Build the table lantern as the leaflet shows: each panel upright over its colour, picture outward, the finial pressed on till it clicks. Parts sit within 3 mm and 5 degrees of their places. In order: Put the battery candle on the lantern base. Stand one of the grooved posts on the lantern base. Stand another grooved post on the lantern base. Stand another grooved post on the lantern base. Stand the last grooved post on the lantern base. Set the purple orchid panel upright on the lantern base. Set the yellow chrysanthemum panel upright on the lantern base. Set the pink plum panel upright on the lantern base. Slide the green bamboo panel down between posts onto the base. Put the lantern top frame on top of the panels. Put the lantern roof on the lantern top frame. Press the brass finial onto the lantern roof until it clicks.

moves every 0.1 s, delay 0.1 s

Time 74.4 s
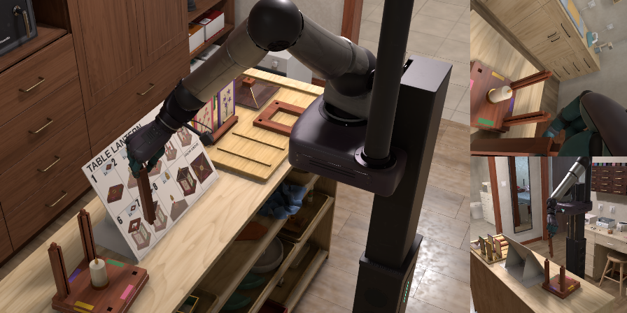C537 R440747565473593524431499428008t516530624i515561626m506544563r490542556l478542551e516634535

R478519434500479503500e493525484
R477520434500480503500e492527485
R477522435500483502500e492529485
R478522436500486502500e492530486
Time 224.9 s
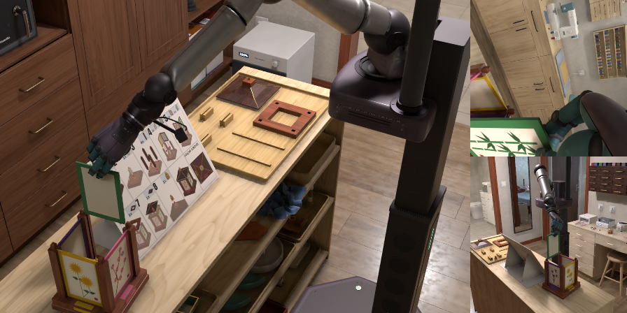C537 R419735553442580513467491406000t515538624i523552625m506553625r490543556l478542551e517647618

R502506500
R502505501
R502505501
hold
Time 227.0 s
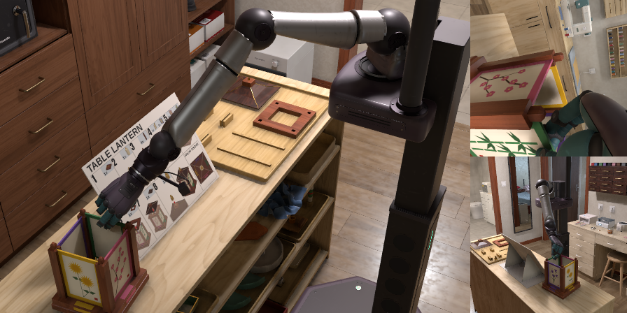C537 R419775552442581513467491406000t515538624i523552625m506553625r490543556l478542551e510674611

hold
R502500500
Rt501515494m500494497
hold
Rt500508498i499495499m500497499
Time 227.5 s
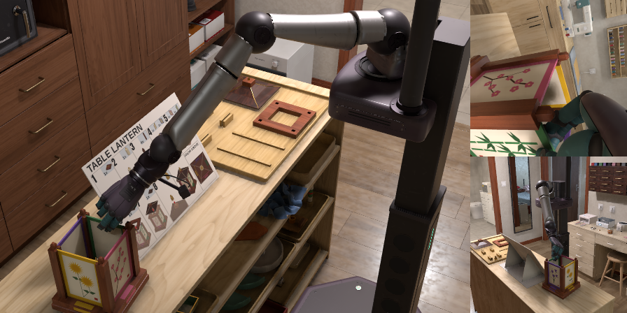C537 R419776552442580513467491406000t515538624i523552625m506553625r490543556l478542551e510675611

Rt501500500i500501500m499500500
Rt500498500i500502500m500502500
R502498501t500496499i500506500m500504499
Rt500491500i501510500m500510500r500499502l500499501
Ri500510500r501497503l501498505
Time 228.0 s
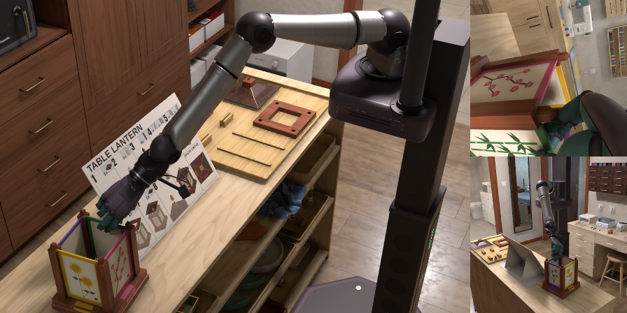C537 R419776552442580513467491406006t515535623i523556626m506556624r490543556l478542551e510675611

Rt500496501i500506500r500498506l500499503
Rr500499504l501498503
Rl501498503
Rr500500502
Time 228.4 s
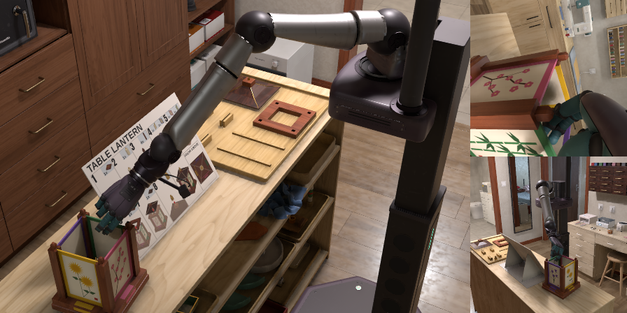C537 R419775552442580513467491406020t515529624i523564626m506564625r490540561l478540555e510675611

Rr500500502l500500502
Rr500500502l500500502
R502497500t500495500i500506500m500506500r500500502
R506487499t500483500i500518500m500518500r500500502l500500501
R512475499r500500502
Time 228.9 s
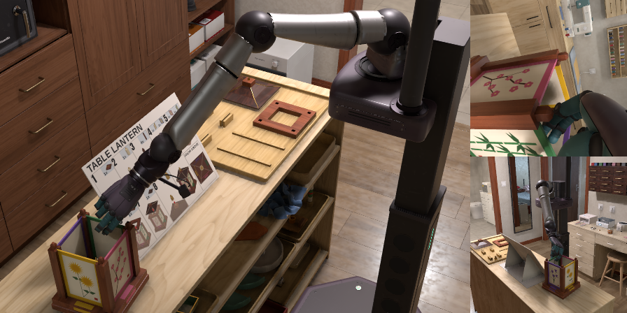C537 R419775552442580513467491406033t515523625i523571626m506571625r490540565l479538559e510674611

R521463504
R530458513
R537464529t500498500
R542473543500501499500
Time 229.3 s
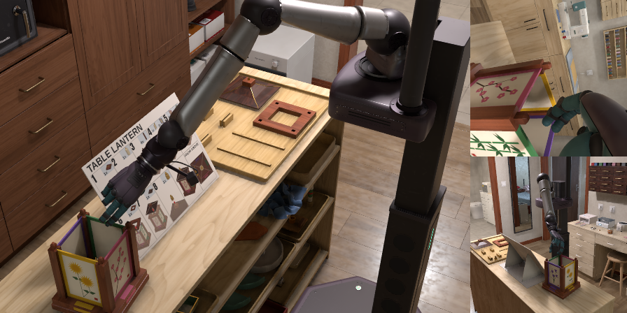C537 R427763555442580512467491406055t515512624i523582626m506582625r490540566l478539559e514657611

R544483554
R544489558500501498500
R544494560500501497500
R543496560500501497500
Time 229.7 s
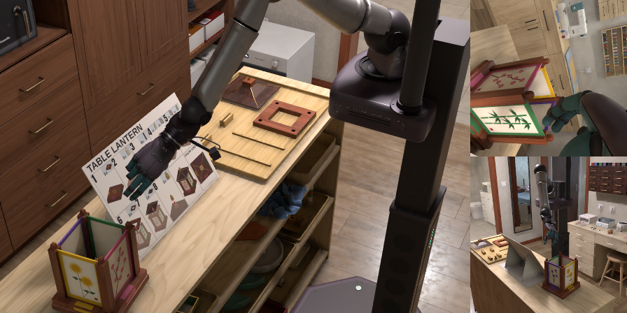C537 R440758573443581513466491406056t515511625i523582626m506582625r490540566l478539559e518643621

R543498561500502497500e509477544
R542499561500502497500e510480544
R542500562500502496500e511482545
R542499561e513484543
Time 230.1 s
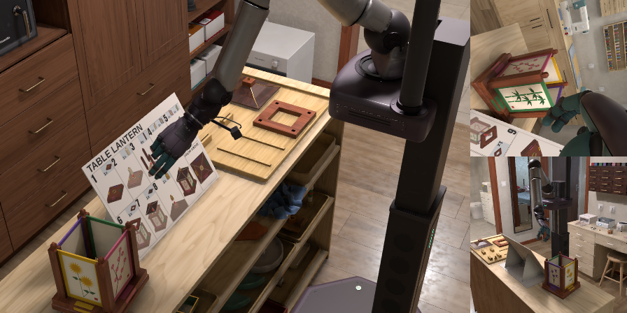C537 R453758593446583514464492407056t515511625i523582626m506582625r490540566l478539559e522636635

R542499561500501496500e514485543
R542499561500502496500
R542500561
R542500561499502497500
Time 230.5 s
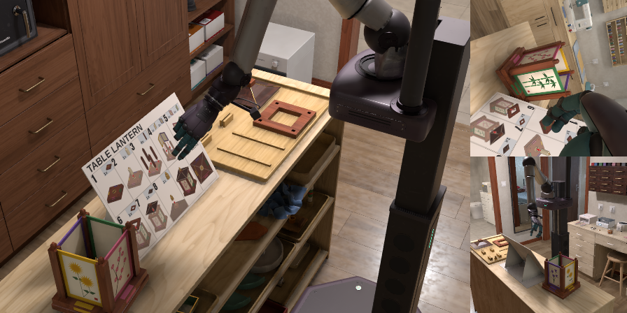C537 R465758611449585515462493408056t515511625i523582626m506582625r490540566l478539559e525632645

R542500561499502497500
R541499561499502496500
R542500561500502496500
R541499561500502496500
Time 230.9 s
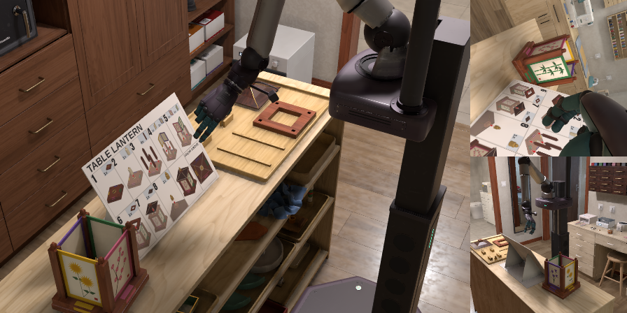C537 R478758631452586515460494408056t515511625i523582626m506582625r490540566l478539559e531629659

R542500561
R542501561500502497500
R542503561500502497500
R542505561499502496500
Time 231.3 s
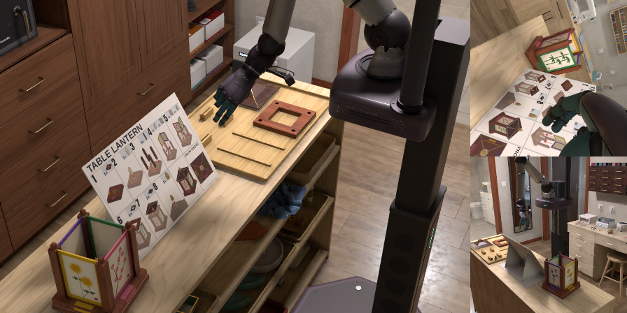C537 R492758653455588516458495409056t515511625i523582626m506582625r490540566l478539559e542626674

R542507561499501496500
R541508560499501496500
R541511560500502496500
R541513559500502496500
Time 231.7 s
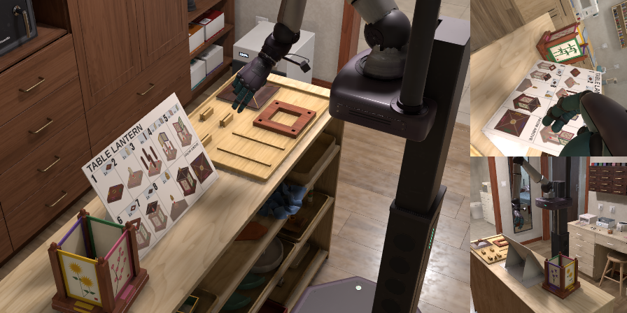C537 R504761671459590516457496410056t515511625i523582626m506582625r490540566l478539559e547627680

R541516559500502497500
R540518559500502497500
R540520558500502497500
R540522557500502496500
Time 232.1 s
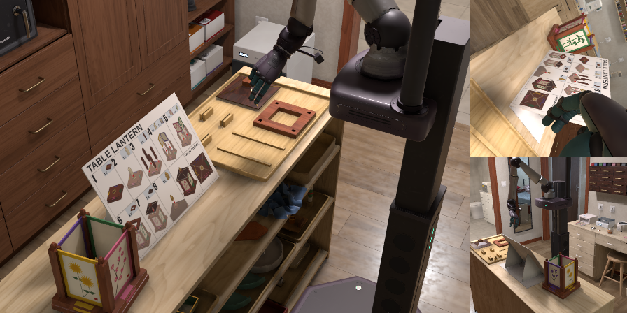C537 R518767693462591517454497411056t515511625i523582626m506582625r490540566l478539559e552633691

R539524557499502496500
R539526556
R538527556499502497500
R538528555500502497500e514536530
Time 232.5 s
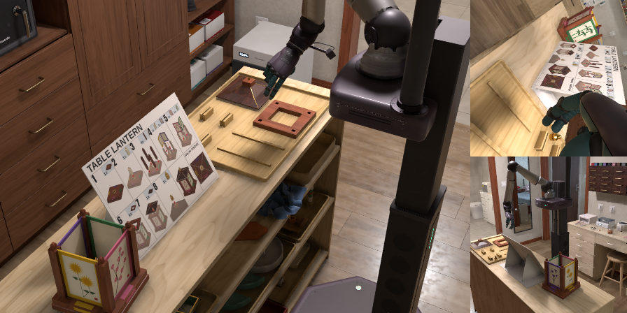C537 R530775711466593516453498412056t515511625i523582626m506582625r490540566l478539559e554643701

R538528555500502497500
R538529555500501497500
R537530555500501498500
R536531553500501498500
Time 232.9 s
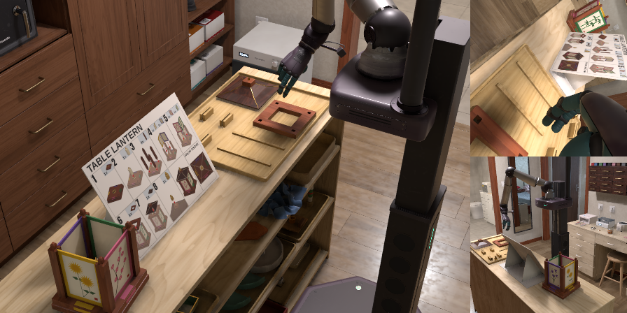C537 R542785730469594516451499413056t515511625i523582626m506582625r490540566l478539559e559656711

R532531548
R527530541
R517529529
R508527517
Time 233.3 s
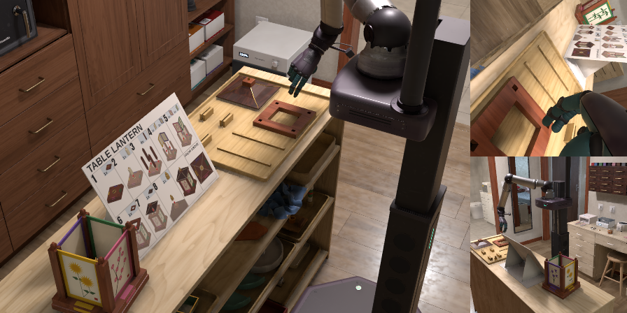C537 R550794743470594516451499413056t515511625i523582626m506582625r490540566l478539559e563668716

R501519507
R500510502
hold
hold
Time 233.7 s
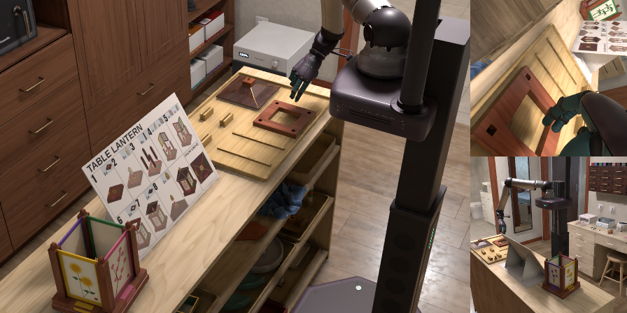C537 R551800747470594516451499413056t515511625i523582626m506582625r490540566l478539559e565676718

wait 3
R500499498
R499499497
hold
hold
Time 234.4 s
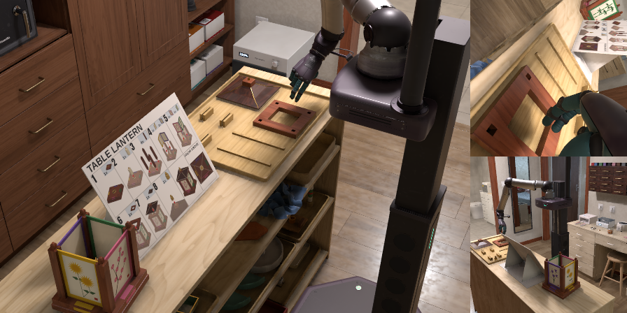C537 R551800746470594516451499413056t515511625i523582626m506582625r490540566l478539559e565676718

hold
hold
R497511501
R493523503e503522503
R491534504
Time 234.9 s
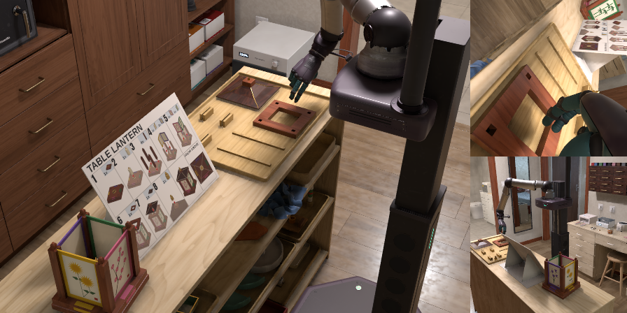C537 R550801746470594516451499413056t515511625i523582626m506582625r490540566l478539559e565677718

R491538504
R492535503
R494529502
R496518501
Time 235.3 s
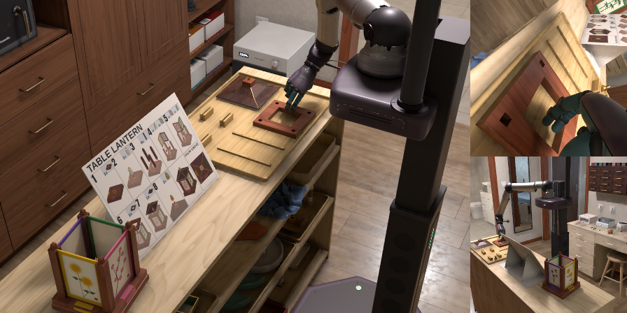C537 R547814748470594516451499413056t515511625i523582626m506582625r490540566l478539559e566691719

hold
hold
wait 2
Rt500505500i500495500m500495500
hold
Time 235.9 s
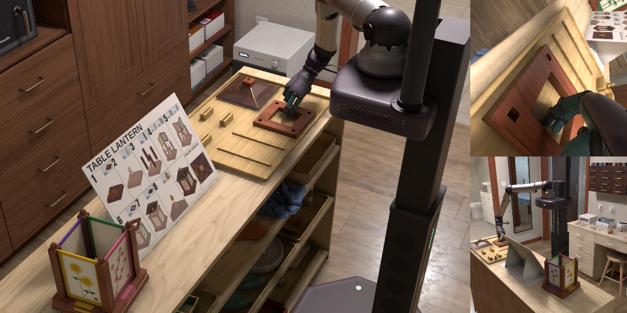C537 R547817749470594516451499413056t515511625i523582626m506582625r490540566l478539559e566693719

Rt500505500i500495500m500495500
Rt500504500i500495500m500495500
Rt500504500i500495500m500495500
Rt500504500i500494500m500495500
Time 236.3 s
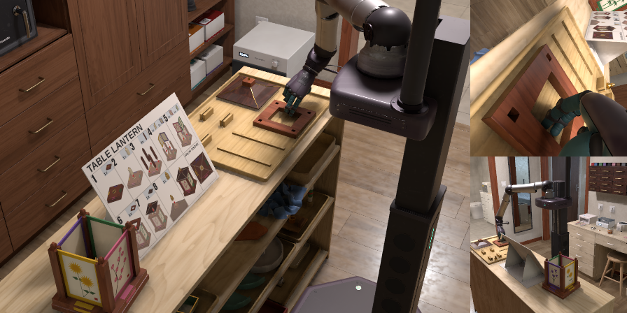C537 R547817748470594516451499413042t515518625i523575626m506575625r490540566l478539559e566693719

Rt500504500i500494500m500495500
Rt500505500i500494500m500495500
Rt500505500i500499500m501500500
Rt501513497i499493498m500495498r500500499
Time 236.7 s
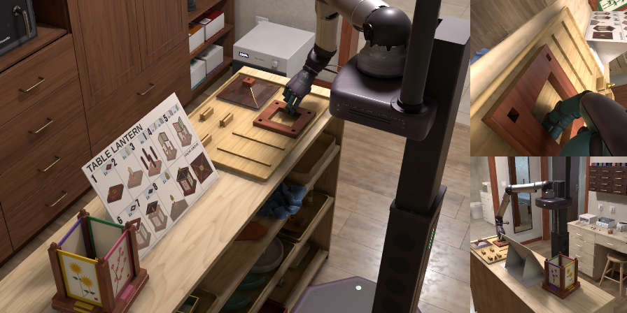C537 R546817748470594516451499413034t515521625i524570626m506570626r490540566l478539559e566693719

Rt502526492i499486496m499488495r500500497l501501498
Rt504536486i498480494m499482493l501501497
R501495499r500500497
R501488499t504535486i497479493m499482493r500500497l501500498
R501480499r500500497l501500498
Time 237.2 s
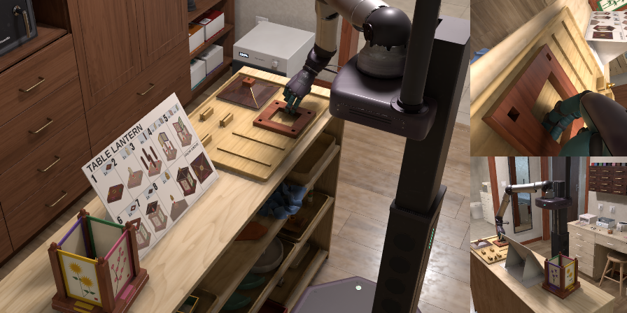C537 R547816749470594516451499413031t515524624i524570626m506570625r490540562l479539556e566692719

R500473499t503535487m499481493r500500497l500500498
R500475498
R500482498r500501497l500500498
hold
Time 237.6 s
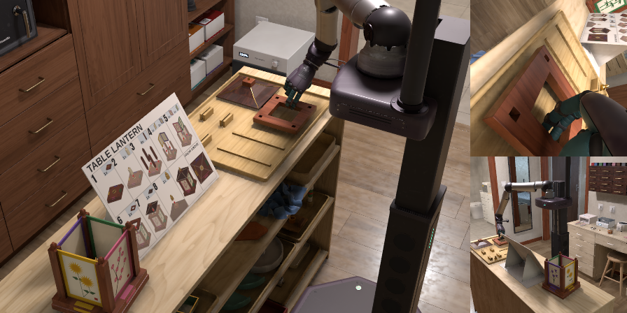C537 R547809749470594517451500413031t514524624i523569626m506570625r490540559l479539554e565685719

hold
Rt505535487r499501498l500501499
R501498499
R500497498
R495490491r500502499l500501499
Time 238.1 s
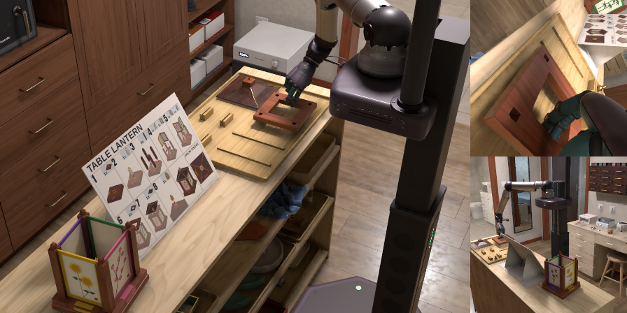C537 R547808748470594517451500413031t514524624i523569626m506570626r490542556l478540552e564684719

R489482481
R481472470
R475464461e482452486
R472459456e481448482
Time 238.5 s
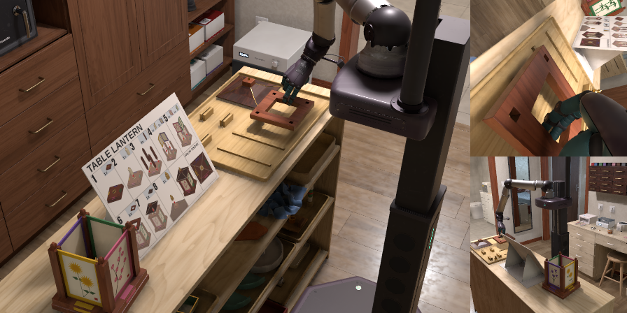C537 R542801741470594517450500413031t514524624i523569626m506570626r490543556l478541551e560674716

R470455453499499501500e482446478
R469454451e481447474
R469453450499498501500e483448471
R469453450e485449469
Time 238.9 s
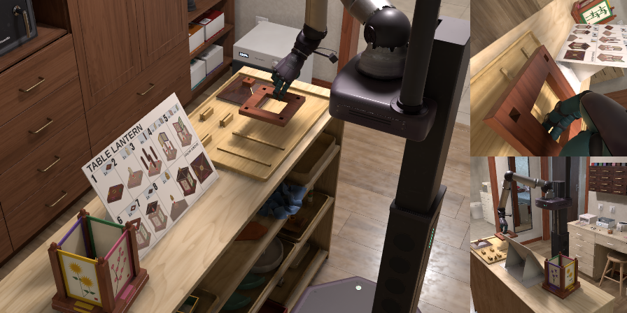C537 R532787726470594517451500413031t514524624i523569626m506570626r490543556l478541551e554657708

R469453451498498500500e487451466
R469453451e489453464
R469454451
R468454450499499501500
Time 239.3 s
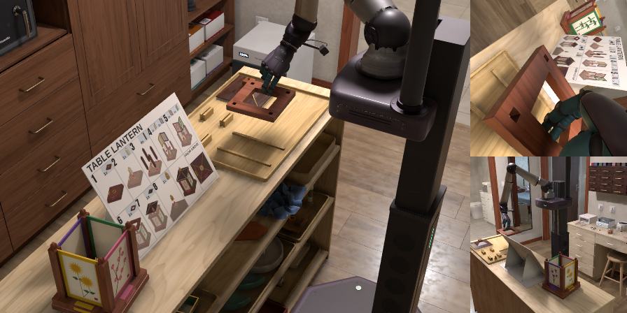C537 R523774712470594516453500412031t514524624i523569626m506570626r490543556l478541551e551644700

R468456450499498501500
R468458449t506535487m500480491
R467460448
R466463446498499501500
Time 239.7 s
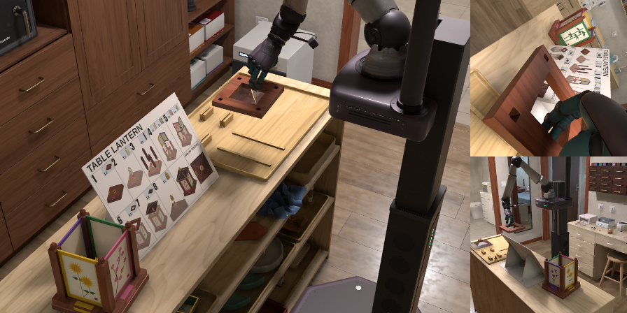C537 R511758694469594515454499411031t515524624i524569626m507570625r490543556l478541551e549627682

R465466445
R464471443498498501500
R463474442
R462479441499498502500
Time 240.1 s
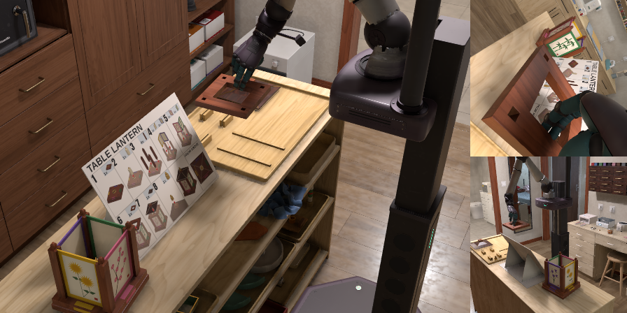C537 R499749676469594513456498410031t515524624i524569626m508570625r490543556l478541551e549619669

R462482440
R462487440
R461491440499499501500e491498478
R461494439499498501500e487502481
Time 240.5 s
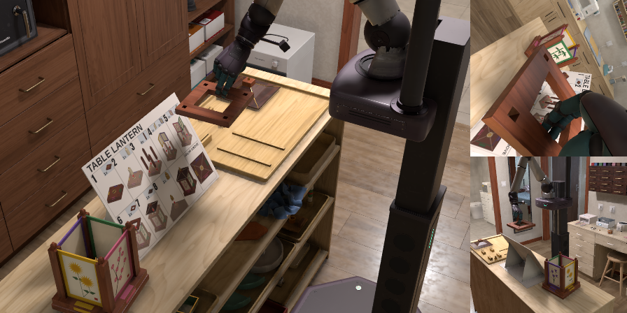C537 R486744656468594513457498410031t515524624i524569626m508570625r490543556l478541551e547616660

R461496439e484505482
R461498439e481508482
R461500439499499501500
R461501439498498502500
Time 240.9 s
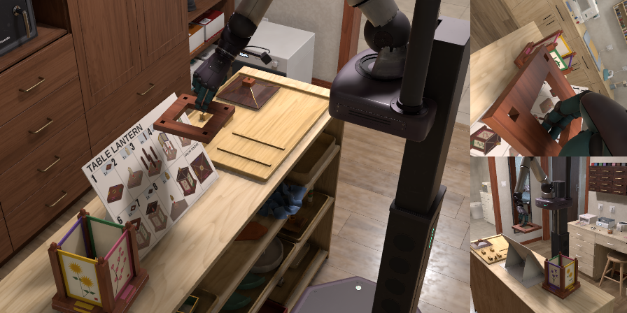C537 R475744639468594512458498409031t515524624i524569626m508570625r490543556l478541551e543617655

R462501439
R462502440
R462502440499499501500
R461503440499498501500
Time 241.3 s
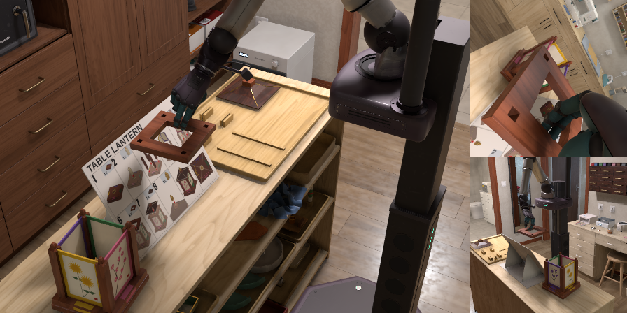C537 R460746616467594511459496409031t515524624i524569626m508570625r490543556l478541551e534623646

R461503439
R461504440
R461505440499499502500t506535487
R461505440
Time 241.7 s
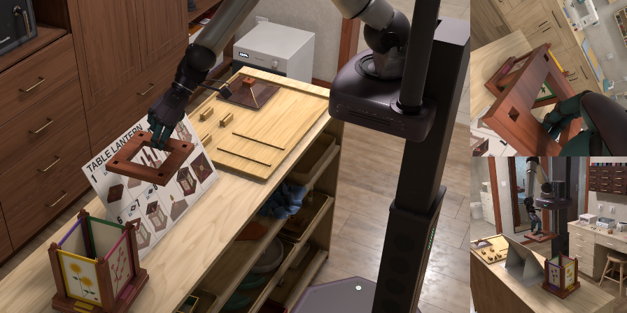C537 R447748596467594510461496408031t515524624i524569626m508570625r490543556l478541551e526631635

R461506440499499502500
R461506440
R461507440499499501500
R461507440499499501500
